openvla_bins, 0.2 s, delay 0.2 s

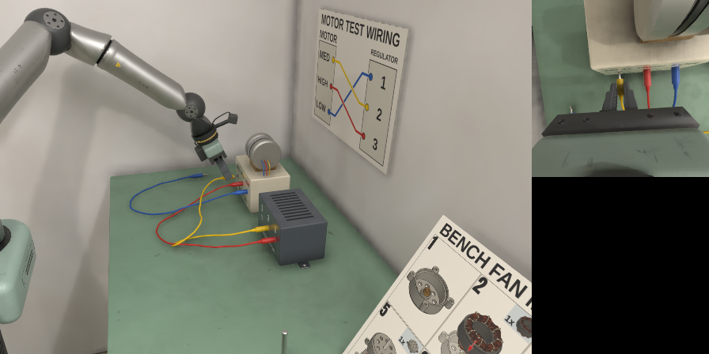R -112 -9 1273, 38 78 50, 29 42 -86, 11. Camera 606, 2 -90 -43

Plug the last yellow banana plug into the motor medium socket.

133 128 130 128 128 128 0
